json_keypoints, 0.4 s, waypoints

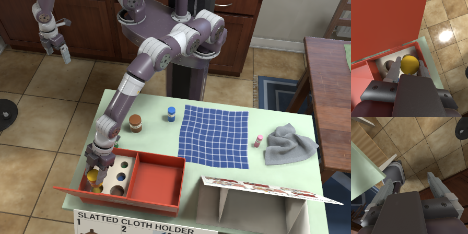R 368 -374 188, 0 0 -100, 0 -100 0, 94. L 711 110 132, 48 -6 -87, -12 -99 1, 45. Base. Camera 971 578 1155, -51 -29 -81, -53 85 3
{"right": {"points": [367.8, -373.7, 308.2, 367.5, -316.6, 188.2, 367.6, -430.6, 188.1]}, "left": {"points": [653.6, 117.9, 237.2, 707.4, 77.9, 132.5, 715.3, 142.4, 132.1]}, "base": [0.0, 0.0, 0.000]}

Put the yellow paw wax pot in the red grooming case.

{"right": {"points": [366.9, -373.8, 308.4, 366.7, -316.7, 188.4, 366.7, -430.7, 188.4]}, "left": {"points": [655.4, 118.9, 224.7, 710.8, 82.6, 120.4, 717.6, 141.1, 120.3]}}
